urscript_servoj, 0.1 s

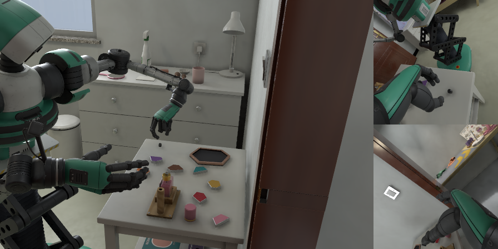R joints 37 20 -2 111 68 -59 62, 583 -93 301, 10 99 -8, 99 -10 -5, 96, tips 15 -12 123, 21 106 124, 4 106 125, -13 107 122, -28 104 102. L joints 105 99 -105 97 121 -97 -118, 310 464 64, 0 -1 -100, 41 91 -1, 35, tips 15 -22 124, 23 -72 126, 6 -72 125, -10 -40 66, -22 -39 60. Torso joints 195. Camera 1058 -648 708, -45 79 -41, 86 51 4
servoj([0.6442, 0.3454, -0.0393, 1.9392, 1.1879, -1.0283, 1.0801]) # right
rq_move(0) # right
set_thumb([0.015, -0.012, 0.123]) # right
set_index([0.021, 0.106, 0.124]) # right
set_middle([0.004, 0.106, 0.125]) # right
set_ring([-0.013, 0.107, 0.122]) # right
set_little([-0.028, 0.104, 0.102]) # right
servoj([1.8411, 1.7325, -1.8368, 1.6910, 2.1185, -1.6901, -2.0510]) # left
rq_move(163) # left
set_thumb([0.015, -0.022, 0.124]) # left
set_index([0.023, -0.072, 0.126]) # left
set_middle([0.006, -0.072, 0.125]) # left
set_ring([-0.010, -0.040, 0.066]) # left
set_little([-0.022, -0.039, 0.060]) # left
set_torso([0.195])

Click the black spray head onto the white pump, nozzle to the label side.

servoj([0.6505, 0.3464, -0.0384, 1.9400, 1.1874, -1.0313, 1.0848]) # right
servoj([1.8450, 1.7572, -1.8684, 1.6752, 2.1116, -1.6702, -2.0747]) # left
rq_move(162) # left
set_thumb([0.016, -0.022, 0.124]) # left
set_little([-0.021, -0.039, 0.059]) # left
set_torso([0.193])
